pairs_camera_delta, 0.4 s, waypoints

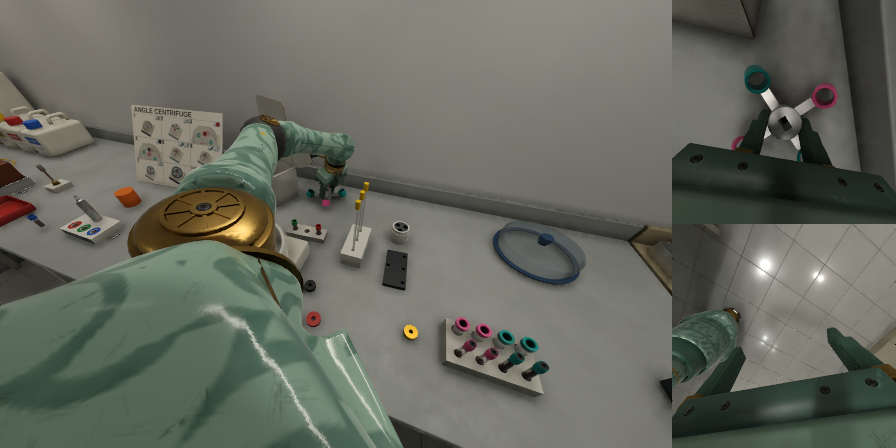R 389 684 -249, 0 73 68, 42 62 -66, 110. L -34 -122 852, -22 55 81, 70 -49 52, 40. Base. Head 65 43. Camera 527, 0 -73 -68

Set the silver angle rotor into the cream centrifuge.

R: position x=+0 y=+1 z=+0 | L: position x=+20 y=+0 z=-74 rotation rx=-6.2 ry=+6.8 rz=-6.5 grip=-8 | base forward=+0 left=+0 turn_left=+0.0
